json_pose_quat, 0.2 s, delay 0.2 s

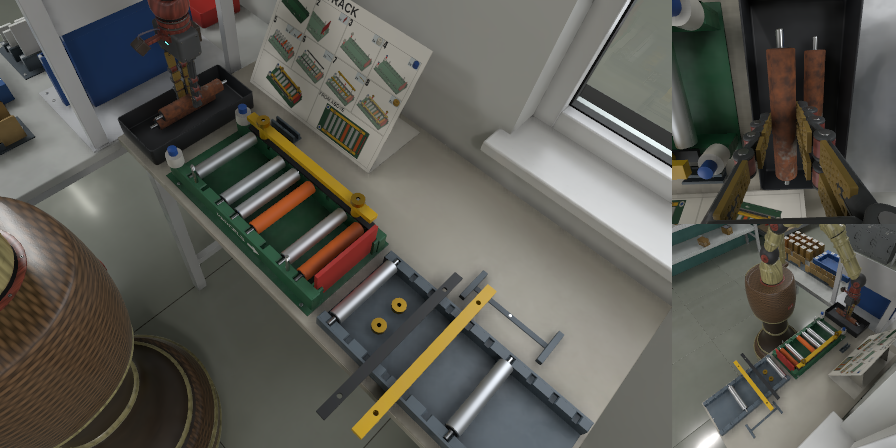R 602 109 897, -1 0 -100, 18 98 0, 29. Camera 58 -618 1694, 48 27 -84, 57 -82 6
{"arm": {"position": [0.602, 0.109, 0.897], "rotation": [0.006, -0.088, -0.996, -0.001], "gripper": 0.029}}

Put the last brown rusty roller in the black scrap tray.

{"arm": {"position": [0.601, 0.110, 0.886], "gripper": 0.018}}
